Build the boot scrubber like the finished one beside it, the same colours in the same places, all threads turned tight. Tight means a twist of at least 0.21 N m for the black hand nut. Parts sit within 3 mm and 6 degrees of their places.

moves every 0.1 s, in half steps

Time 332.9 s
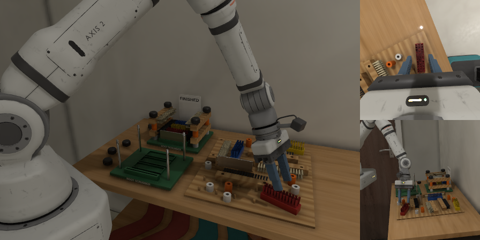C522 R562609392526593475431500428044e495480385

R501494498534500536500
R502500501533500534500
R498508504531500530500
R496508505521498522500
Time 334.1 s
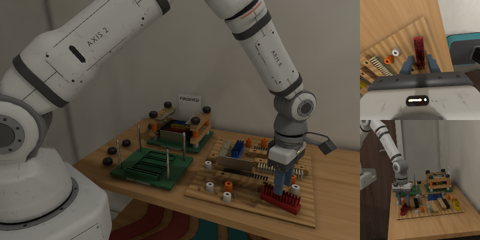C522 R561613392500600500431500428040e502484376

R500540500
R500538500
R500532500
R500524500
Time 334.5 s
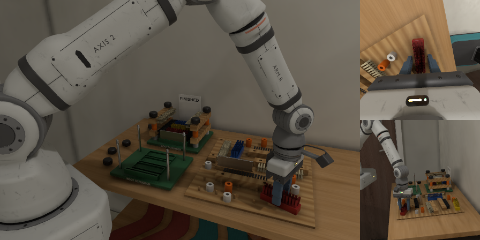C522 R561622392499600500430499428040e506489377

R500514500501500498460
R500506500
R500502500500498500500
hold
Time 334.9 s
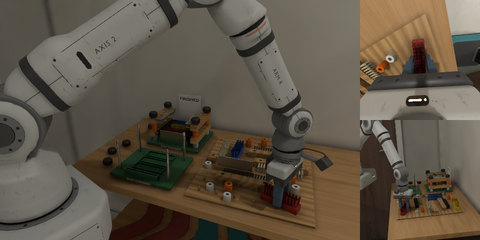C522 R562623392500600500431500428028e506490377

hold
hold
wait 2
R498478499
R496456500
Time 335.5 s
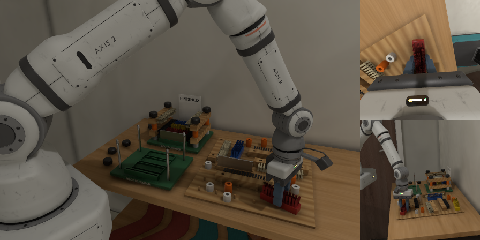C522 R561622392500600500431500428027e506489377

R486444507500498500500
R470444515500496500500
R437444530500492500500
R410446542500490500500
